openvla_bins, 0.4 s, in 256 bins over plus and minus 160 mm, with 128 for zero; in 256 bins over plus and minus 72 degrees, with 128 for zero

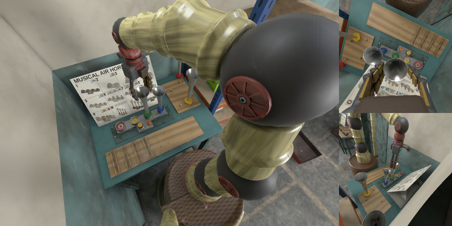R -129 -100 662, 0 51 86, -62 68 -40, 68. Camera 775, 0 -51 -86

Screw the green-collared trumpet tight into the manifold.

128 128 128 128 128 128 154
